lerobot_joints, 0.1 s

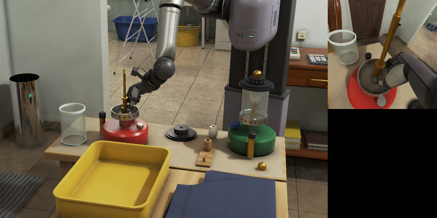R joints 117 6 9 88 111 59 18, 523 -269 124, 46 -28 -84, -66 -74 -12, 10, tips 9 24 104, 13 55 106, 6 38 53, -9 36 47. Torso joints 824. Base. Camera 1799 522 720, -83 -42 -37, -46 89 2
{"j1.pos": 116.5, "j2.pos": 5.7, "j3.pos": 9.2, "j4.pos": 88.2, "j5.pos": 110.9, "j6.pos": 58.7, "j7.pos": 18.2, "grip.pos": 12, "thumb_x.pos": 8.8, "thumb_y.pos": 23.9, "thumb_z.pos": 103.5, "index_x.pos": 13.0, "index_y.pos": 55.4, "index_z.pos": 105.9, "middle_x.pos": 5.5, "middle_y.pos": 37.6, "middle_z.pos": 53.1, "ring_x.pos": -8.7, "ring_y.pos": 36.2, "ring_z.pos": 46.8, "t1.pos": 823.7, "forward.pos": 0.0, "left.pos": 0.0, "turn_left.pos": 0.0}

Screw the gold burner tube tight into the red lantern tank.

{"j1.pos": 119.6, "j2.pos": 4.9, "j3.pos": 6.0, "j4.pos": 95.8, "j5.pos": 100.8, "j6.pos": 50.2, "j7.pos": 19.2, "grip.pos": 22, "thumb_x.pos": 10.8, "thumb_y.pos": 18.3, "thumb_z.pos": 103.5, "index_x.pos": 13.0, "index_y.pos": 61.4, "index_z.pos": 104.9, "middle_x.pos": 5.5, "middle_y.pos": 37.1, "middle_z.pos": 56.6, "ring_x.pos": -8.7, "ring_y.pos": 34.7, "ring_z.pos": 50.3, "t1.pos": 823.7, "forward.pos": 0.0, "left.pos": 0.1, "turn_left.pos": 0.0}
